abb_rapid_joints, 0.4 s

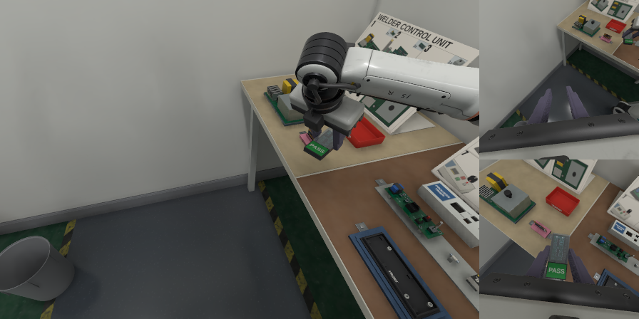R joints 87 40 -85 101 -120 106 110, 539 -281 144, 29 -41 -86, -81 -58 0, 47. L joints 85 62 -40 97 -87 100 0, 512 323 364, 47 -32 -82, -56 -83 0, 38. Torso joints 357. Base. Head -8 46. Camera 150 -11 507, 69 -10 -72, -14 -99 0
T_ROB_R: MoveAbsJ [86.8,40.2,-84.8,101.2,-120.2,105.6,110.4], vmax, fine, tool0;
T_ROB_R: g_MoveTo 46.8;
T_ROB_L: MoveAbsJ [84.6,62.2,-39.7,96.8,-87.0,100.5,0.4], vmax, fine, tool0;
T_ROB_L: g_MoveTo 37.8;
Set_torso [356.6];
Set_base [0.0,0.0,0.0];
Set_head [-8.0,45.9];

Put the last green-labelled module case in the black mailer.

T_ROB_R: MoveAbsJ [86.7,35.9,-84.6,108.3,-120.6,103.2,105.0], vmax, fine, tool0;
T_ROB_R: g_MoveTo 33.8;
T_ROB_L: MoveAbsJ [84.5,62.2,-39.7,96.8,-87.0,100.5,0.4], vmax, fine, tool0;
Set_base [-0.2,0.0,0.0];
